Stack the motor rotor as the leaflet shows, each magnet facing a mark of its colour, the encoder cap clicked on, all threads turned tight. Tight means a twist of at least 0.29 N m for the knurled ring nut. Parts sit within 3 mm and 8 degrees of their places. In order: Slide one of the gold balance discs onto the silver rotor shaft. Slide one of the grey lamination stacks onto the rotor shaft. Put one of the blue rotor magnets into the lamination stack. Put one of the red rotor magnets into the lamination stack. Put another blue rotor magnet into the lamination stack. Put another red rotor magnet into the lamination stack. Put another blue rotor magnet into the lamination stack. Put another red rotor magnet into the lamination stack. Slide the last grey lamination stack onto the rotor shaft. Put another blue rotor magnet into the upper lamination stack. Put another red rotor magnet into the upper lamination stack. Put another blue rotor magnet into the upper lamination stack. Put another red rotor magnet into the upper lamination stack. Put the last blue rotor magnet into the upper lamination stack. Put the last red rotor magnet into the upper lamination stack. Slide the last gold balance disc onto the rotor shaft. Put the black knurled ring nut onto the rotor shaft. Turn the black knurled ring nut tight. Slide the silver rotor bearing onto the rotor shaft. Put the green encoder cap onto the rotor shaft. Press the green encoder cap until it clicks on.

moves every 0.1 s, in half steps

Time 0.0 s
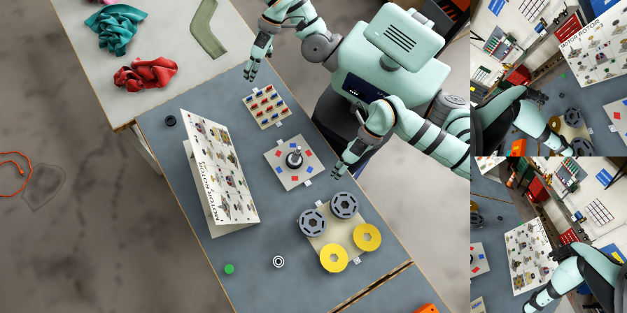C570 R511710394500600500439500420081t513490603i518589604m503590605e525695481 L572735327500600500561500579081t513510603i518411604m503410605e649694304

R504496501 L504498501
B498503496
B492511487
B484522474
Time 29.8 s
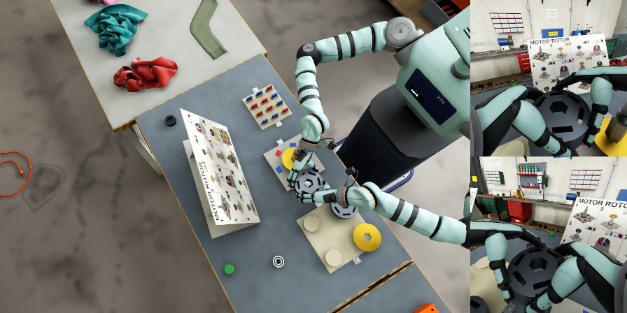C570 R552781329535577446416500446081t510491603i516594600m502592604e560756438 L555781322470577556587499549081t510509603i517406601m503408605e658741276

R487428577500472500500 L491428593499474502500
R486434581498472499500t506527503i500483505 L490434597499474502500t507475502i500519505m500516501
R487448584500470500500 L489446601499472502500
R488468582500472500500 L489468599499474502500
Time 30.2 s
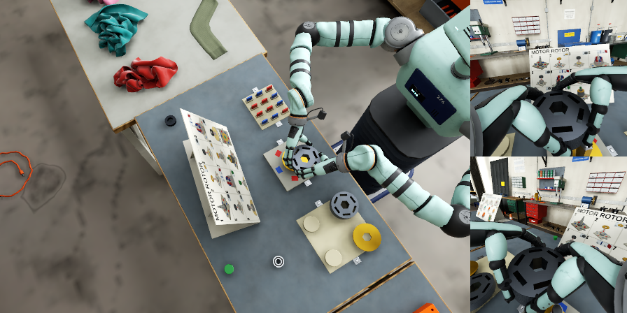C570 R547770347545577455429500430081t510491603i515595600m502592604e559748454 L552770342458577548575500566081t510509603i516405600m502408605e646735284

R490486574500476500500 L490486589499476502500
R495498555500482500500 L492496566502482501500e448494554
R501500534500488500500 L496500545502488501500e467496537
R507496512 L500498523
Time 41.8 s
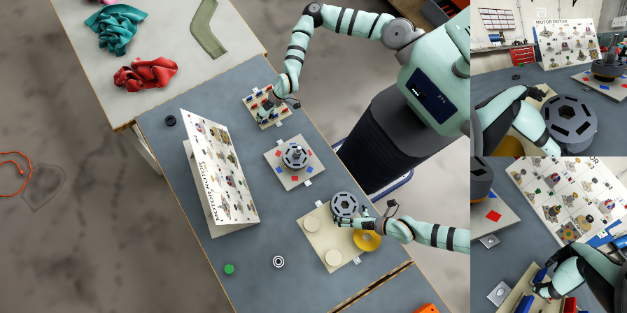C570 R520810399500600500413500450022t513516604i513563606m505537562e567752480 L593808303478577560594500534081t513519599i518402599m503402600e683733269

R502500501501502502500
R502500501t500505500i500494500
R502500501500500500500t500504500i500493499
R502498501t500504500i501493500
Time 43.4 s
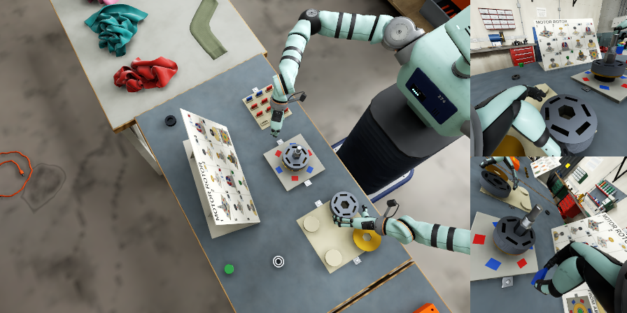C570 R529790376500600501477501403012t513521604i513555605m505537555e561748468 L593808303478577560594500534081t513519599i518402599m503402600e683733269

R531484434500438500500m500501498
R529490433499440502500
R528494435498442501500
R526498443500448500500
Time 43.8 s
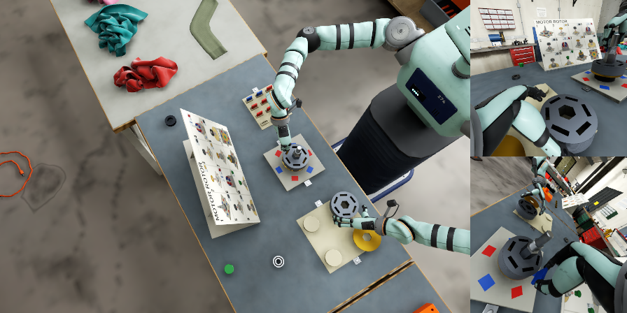C570 R535789361500600500522500402013t513521604i513555605m505538553e559751451 L593808303478577560594500534081t513519599i518402599m503402600e683733269

R524496451500456500500
R521496460499464502500
R516498471499472502500
R509506482500482500500
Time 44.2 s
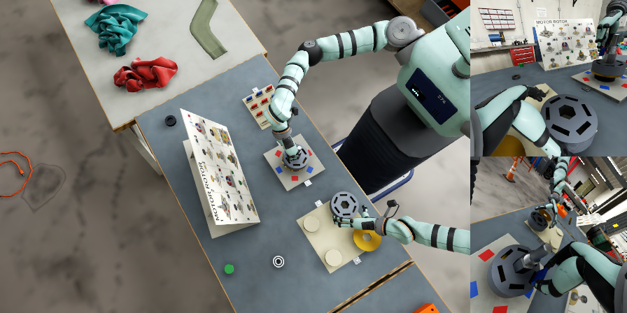C570 R539789352500600500546500411013t513521604i513555605m505538553e559752437 L593808303478577560594500534081t513519599i518402599m503402600e683733269

R505514491500490500500
R502510499
hold
hold
hold
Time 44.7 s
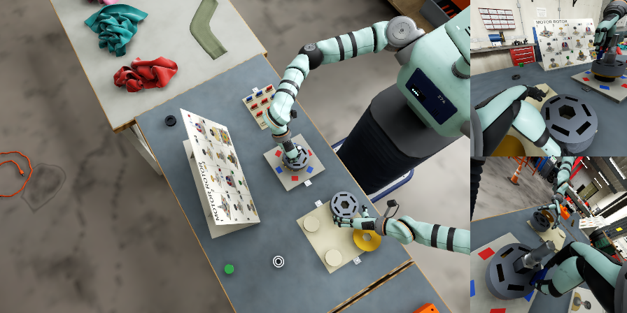C570 R540791351500600500549500413013t513521604i513555605m505538553e560753435 L593808303478577560594500534081t513519599i518402599m503402600e683733269

hold
R502502501502500499500
R502508499
R502510499
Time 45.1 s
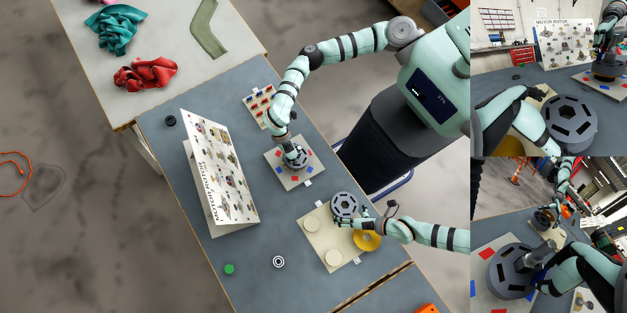C570 R540793351500600501549501413013t513521604i513555605m505538553e560754434 L593808303478577560594500534081t513519599i518402599m503402600e683733269

R502512501
R501518502
R501520502
R501512502
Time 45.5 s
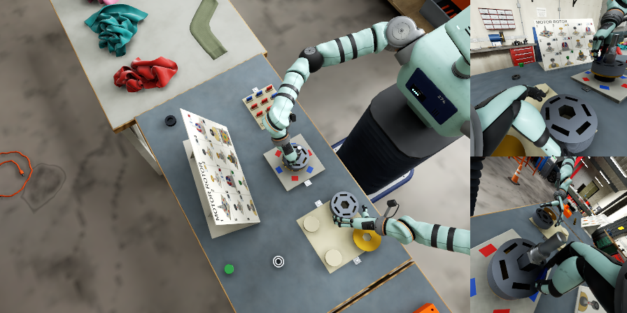C570 R540797351500600501549501413013t513521604i513555605m505538553e561756433 L593808303478577560594500534081t513519599i518402599m503402600e683733269

hold
hold
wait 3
R501496502t501508498i501492498
Rt500502500i500498500
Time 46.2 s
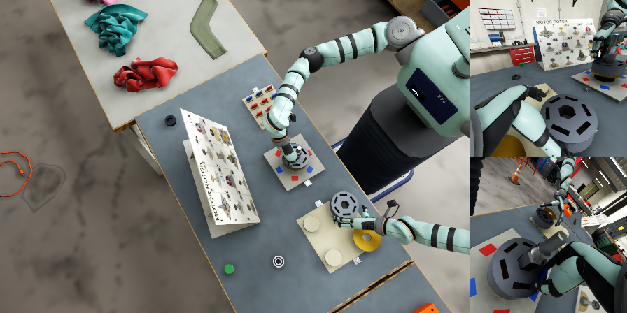C570 R540797351500600501549501413013t513521604i513555605m505538553e561756433 L593808303478577560594500534081t513519599i518402599m503402600e683733269

R501494502t500499500i500501500
Rt500499500i500501500
R501494502t500498500i500502500
R501492502t500498500i500502500
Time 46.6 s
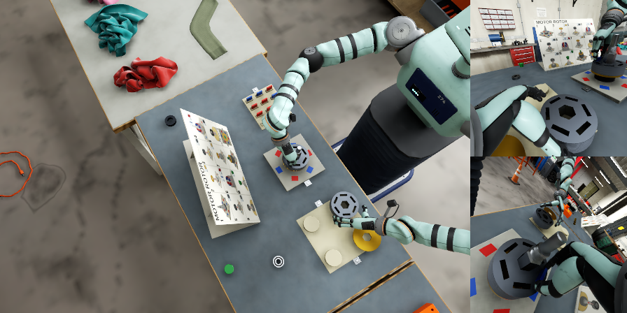C570 R539797351500600501549501413016t513519604i512557606m505538553e561756433 L593808303478577560594500534081t513519599i518402599m503402600e683733269

R498482508502504501500t500495500i500506500m500499502
R494476515502510501500t500497500m500499505
R484482527499520502500m500499506
R474492541499532504500m500500505
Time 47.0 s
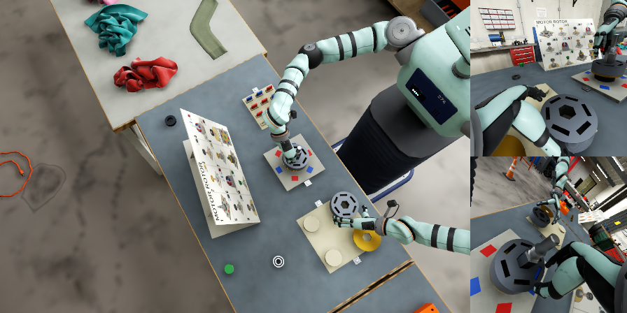C570 R537794354500600502541502409021t513516604i512562606m505536557e560754437 L593808303478577560594500534081t513519599i518402599m503402600e683733269

R470498556501542504500m500500504
R471504567501550504500m500500503e498488581
R485510575501556504500
R505514580501558504500
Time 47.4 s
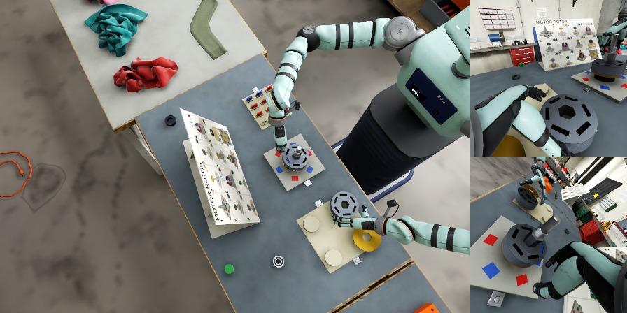C570 R531795367497600503505503400022t512515604i512563606m505536562e559752456 L593808303478577560594500534081t513519599i518402599m503402600e683733269

R516518583500560506500
R522518585500560506500
R523520583501558504500
R521520583501558504500
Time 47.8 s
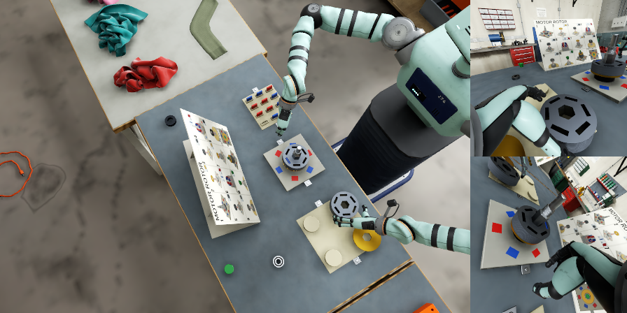C570 R535800386494600505460503408022t512515604i512563606m505536562e565747476 L593808303478577560594500534081t513519599i518402599m503402600e683733269

R521520581501558504500
R520518576501556504500
R518516569501550502500
R517514559501544502500
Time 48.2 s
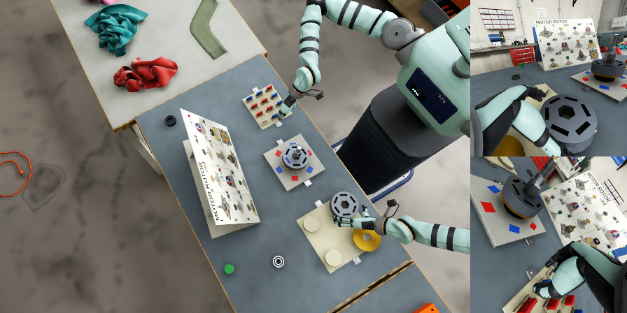C570 R539804403494599508427501432022t512515604i512563606m505536562e571745488 L593808303478577560594500534081t513519599i518402599m503402600e683733269

R514514547501536502500
R510514538501528502500
R506518522502516501500
R503522511502508501500
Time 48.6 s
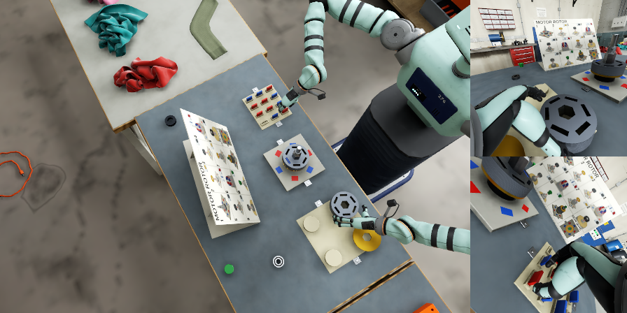C570 R541808411494599510414500449022t512515604i512563606m505536562e573745491 L593808303478577560594500534081t513519599i518402599m503402600e683733269

R503514505
hold
hold
hold
R501498498t500505500i500494500
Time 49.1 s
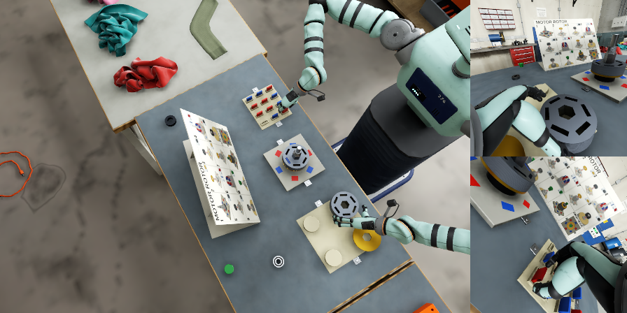C570 R541810412494599511413500450022t512515604i512563606m505536562e573746491 L593808303478577560594500534081t513519599i518402599m503402600e683733269

R501500498
R500500500t500505500i500494500
R502500501t500504500i500493500
R502498501t500504500i500493500
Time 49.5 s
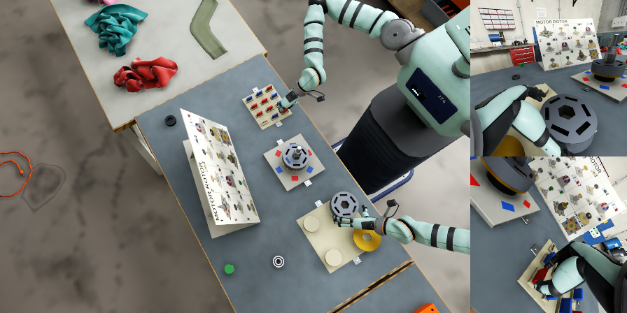C570 R541811411494599511413500450014t513520605i512557606m505536562e573747490 L593808303478577560594500534081t513519599i518402599m503402600e683733269

R502494501t500502500i501496499
R502478501t501506498i502493497m500500499
R499460496t501511497i502490496m500500497
R484448475500506500500t501512497i501490497
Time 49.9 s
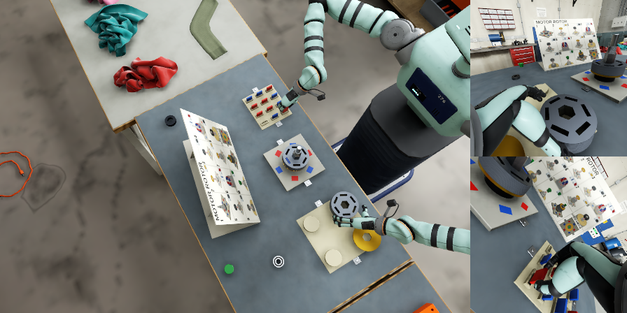C570 R541807411494599511413500450013t513520604i513555605m505536561e572745491 L593808303478577560594500534081t513519599i518402599m503402600e683733269

R469442448500512500500m500500497
R455442423500516500500m500500497
R447446406500518500500
R450452395500520500500i502489497m500500497
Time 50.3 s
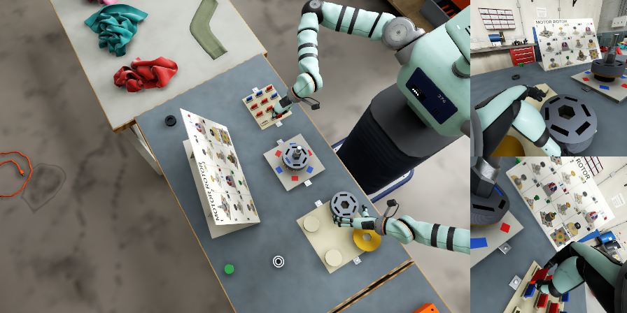C570 R531795395496599512408501461012t513521604i513555605m506537557e564746474 L593808303478577560594500534081t513519599i518402599m503402600e683733269

R461458387499522502500
R477470381499522504500
R493480376499520502500m500500498
R506488375499520502500
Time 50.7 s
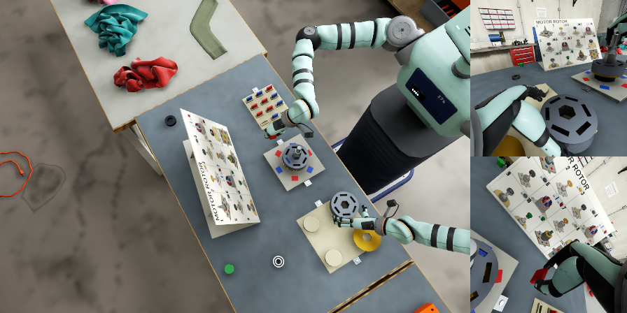C570 R525789369498599512403501476012t513521604i513555605m506537555e558747444 L593808303478577560594500534081t513519599i518402599m503402600e683733269

R517496378499522504500
R546498401499522504500m500501499
R576498430498522501500
R586498468498520501500
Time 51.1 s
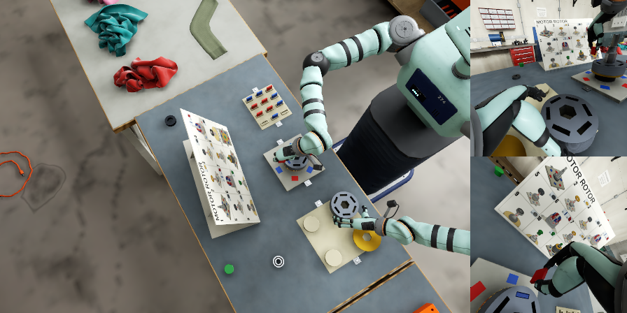C570 R535789347500599513400501493013t513521604i513555605m506537553e563746419 L593808302478577560594500534081t513519599i518402599m503402600e683733269

R577498499499514502500e506484479
R554506509500508500500
R529514508
R512510503500502500500
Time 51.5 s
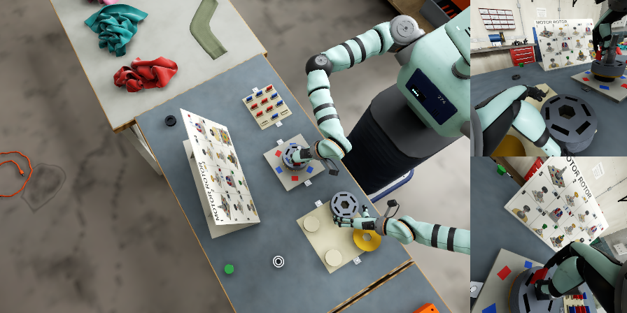C570 R547790346500599512400500500013t513521604i513555605m506538553e564744416 L593808303478577560594500534081t513519599i518402599m503402600e683733269

hold
hold
hold
hold
hold
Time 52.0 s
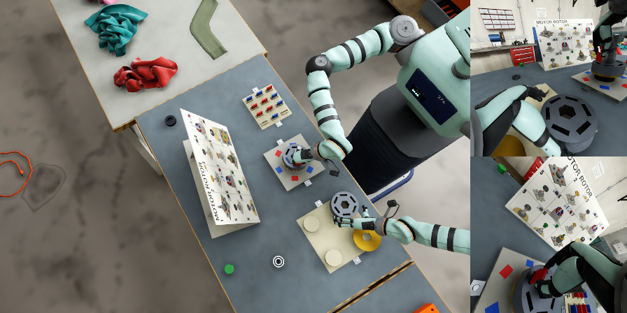C570 R547791346500599513400500501013t513521604i513555605m506538553e564744416 L593808303478577560594500534081t513519599i518402599m503402600e683733269

R500496506
hold
hold
hold
R501502504499502498500
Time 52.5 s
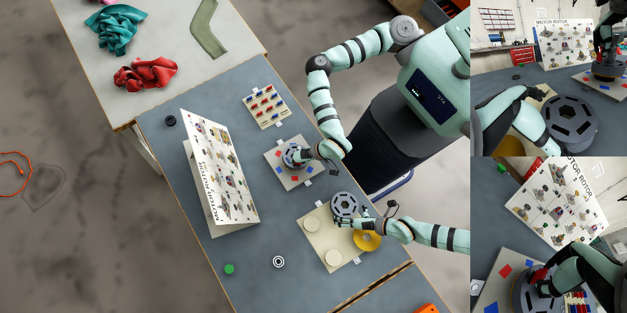C570 R547791347500599512400500501013t513521604i513555605m506538553e564744416 L593808303478577560594500534081t513519599i518402599m503402600e683733269

R499506504499504498500
R499506504
R501508502500502500500
R501510502
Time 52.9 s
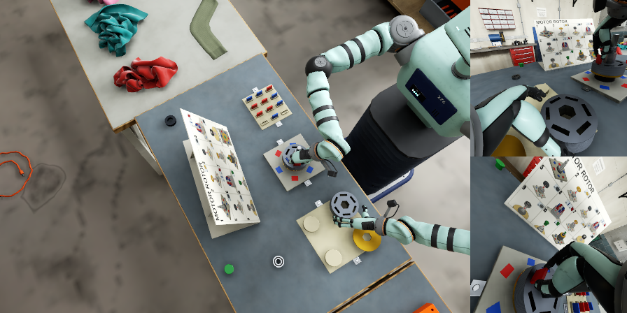C570 R547794347501599512400501503013t513521604i513555605m506538553e564745416 L593808303478577560594500534081t513519599i518402599m503402600e683733269

R501512502t502511497i501490497
R501514502
R501514504
R501508504
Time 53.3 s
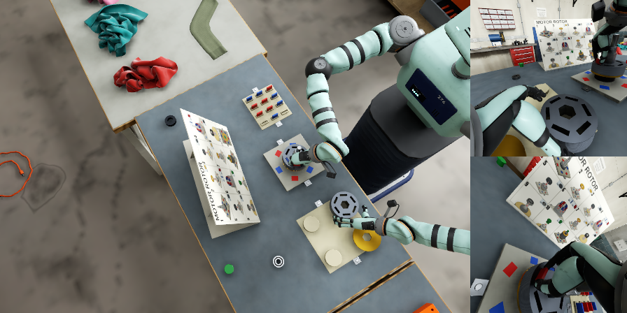C570 R547797347501599512400501503012t514521604i513555605m506538553e564747416 L593808303478577560594500534081t513519599i518402599m503402600e683733269

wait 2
Rt500505499i500495499
R501496502t500499500i500499500
R501494502i500501500
Rt500499500i500502500
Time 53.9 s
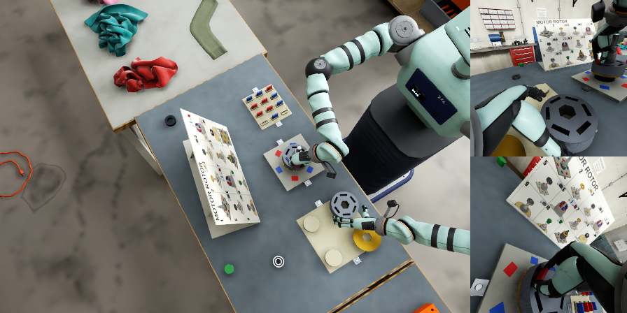C570 R547797347501599512400501503015t514520604i512556605m506538553e564748416 L593808303478577560594500534081t513519599i518402599m503402600e683733269

R501494502t500498500i500502500
R499490502t500497500i500503500
R489482501500498500500t500496500i500505500m500499503
R476476497500494500500i500505500m500499506
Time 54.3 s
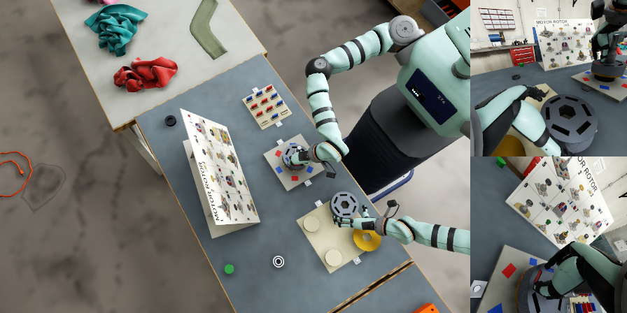C570 R546795346501599512400501503019t513517604i512560605m506537553e564747416 L593808303478577560594500534081t513519599i518402599m503402600e683733269

R449482490500490500500t499499500m500499506
R424492489500486500500m500500505
R416498520499480502500m500500504
R421498559498476501500
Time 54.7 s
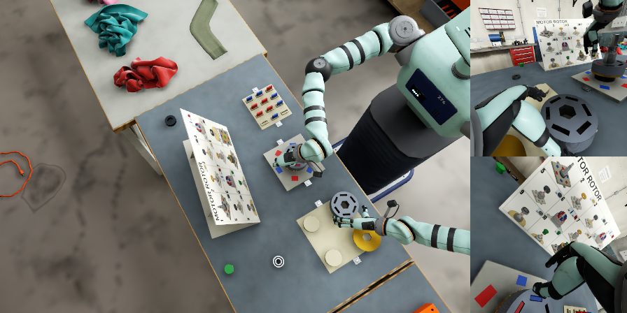C570 R531794346500599513400501492021t513516604i512563605m506536561e563748418 L593808302478577560594500534081t513519599i518402599m503402600e683733269

R441498594498476501500
R463498612499478502500
R479504619500478500500
R492512618500478500500
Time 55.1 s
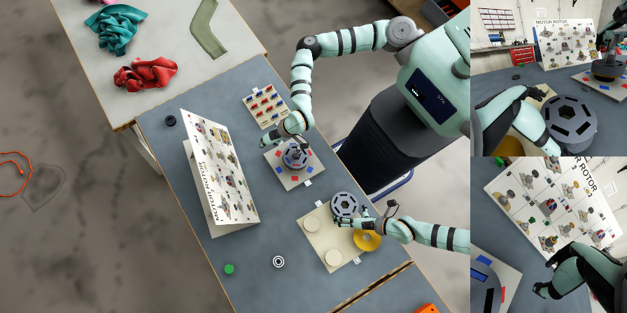C570 R521794368497599512403500474021t513516604i512563605m506536562e558749444 L593808303478577560594500534081t513519599i518402599m503402600e683733269

R508522614500478500500
R523530610501480498500
R534534603501480498500
R538536594501482498500
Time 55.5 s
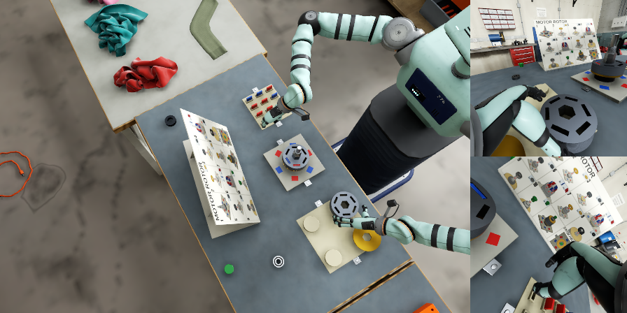C570 R525801392494599511409499459021t513516604i512563605m506536562e563750471 L593808303478577560594500534081t513519599i518402599m503402600e683733269

R535536576501486498500
R528534556501490498500
R516530531501494498500
R506524514
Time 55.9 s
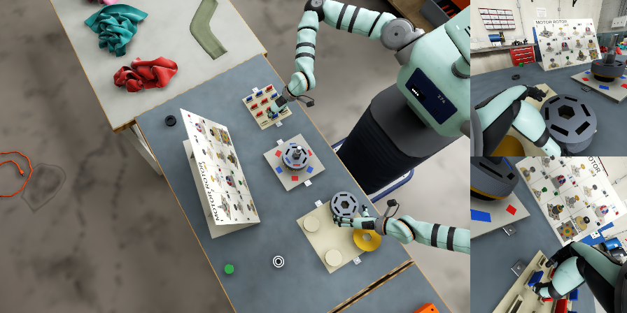C570 R530808405494599511413500451021t513516604i512563605m506536562e569749484 L593808303478577560594500534081t513519599i518402599m503402600e683733269

R503514505500498500500
hold
hold
hold
hold
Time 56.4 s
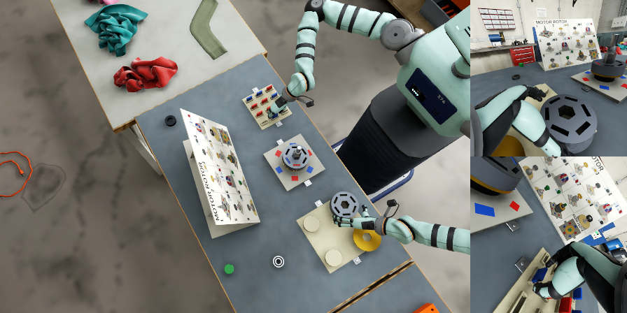C570 R530811406494599511413500450021t513516604i512563605m506536562e569750484 L593808303478577560594500534081t513519599i518402599m503402600e683733269

hold
R502496499
hold
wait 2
R502500501t500505500i500494500
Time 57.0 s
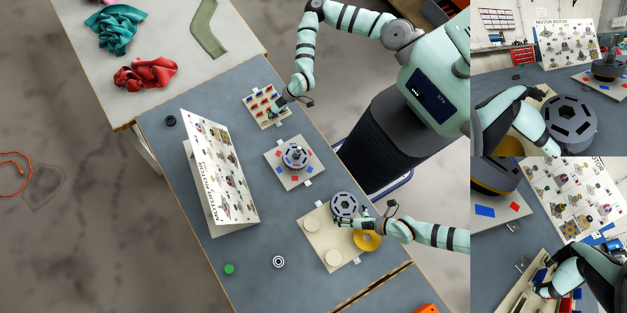C570 R531811405494599511413500450021t513516604i512563605m506536562e569750484 L593808303478577560594500534081t513519599i518402599m503402600e683733269

R500500500
R500500500i500494500
Rt500503500i500494500
Rt500503500i500494500
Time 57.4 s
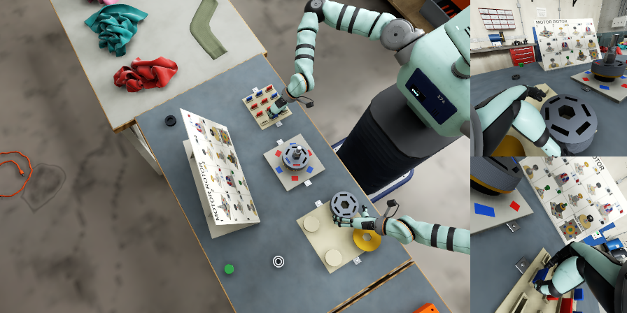C570 R530811405494599511413500450014t513520604i512556606m506536562e569751484 L593808303478577560594500534081t513519599i518402599m503402600e683733269

R502494501t500501500i501497499
R504478501t500506499i501494498m500500499
R507462498t501510498i502490497m500500497
R524454480500494500500t501511497
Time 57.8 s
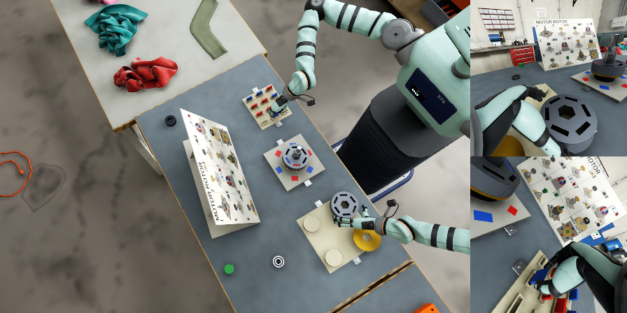C570 R531806404494599510414500450012t513521604i513555605m506536560e569749484 L593808303478577560594500534081t513519599i518402599m503402600e683733269

R547450457500488500500t501512497i501489497m500500497e486482477
R570454436500482500500m500500497
R584460424500476500500
R589464419500476500500i502489497m500500497
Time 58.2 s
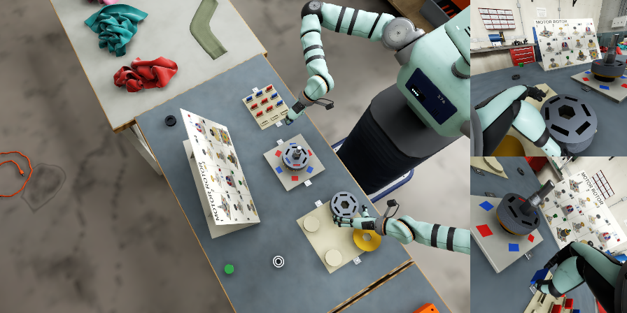C570 R547797390492599509422500437012t513521604i512555605m506536557e565747477 L593808303478577560594500534081t513519599i518402599m503402600e683733269

R589464419501476498500
R584464415501474498500
R573466410498474499500m500500498
R533474403498474499500
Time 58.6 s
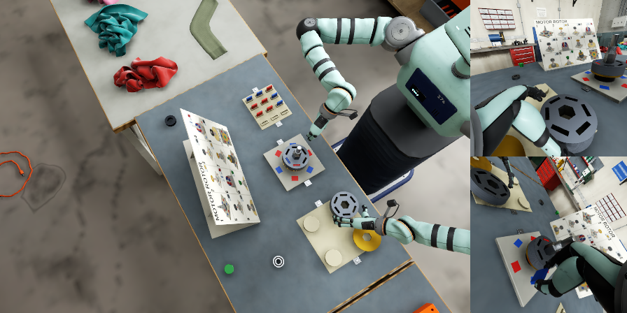C570 R563790370490599508436500423012t513521604i513555605m506536554e559748458 L593808303478577560594500534081t513519599i518402599m503402600e683733269

R490482402500474500500
R468490414498478499500m500501499
R460498435498482499500
R469508462498488499500
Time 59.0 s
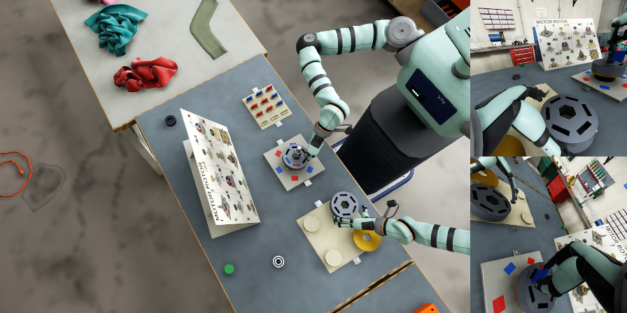C570 R557789352490599507448501414012t513521604i513555605m506537553e558750443 L593808303478577560594500534081t513519599i518402599m503402600e683733269

R482514483
R493510496
hold
hold
R499496502
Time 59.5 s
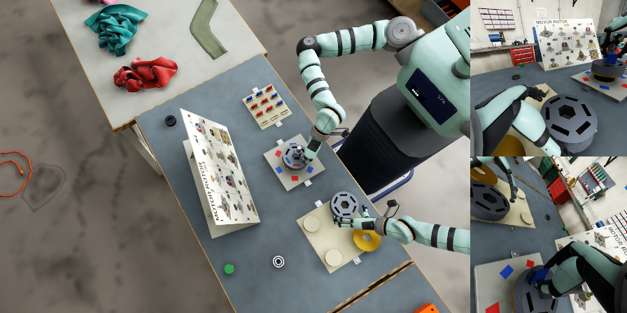C570 R556791351490599506449500414012t513521604i513555605m506537553e559752442 L593808303478577560594500534081t513519599i518402599m503402600e683733269

R499498502
R499502502499500502500
R499508502
R499510502499502502500
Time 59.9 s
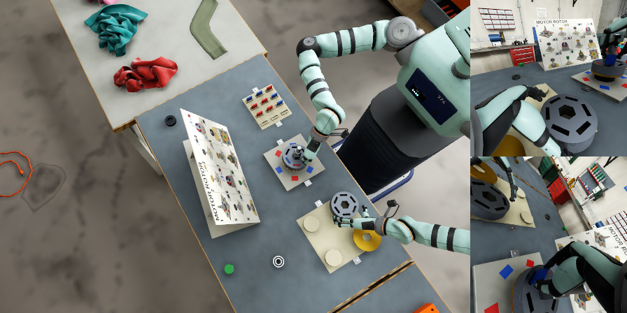C570 R555793351489599506449500414012t513521604i513555605m506537553e559753442 L593808303478577560594500534081t513519599i518402599m503402600e683733269

R501512502
R501516502
R501520502
R501514502
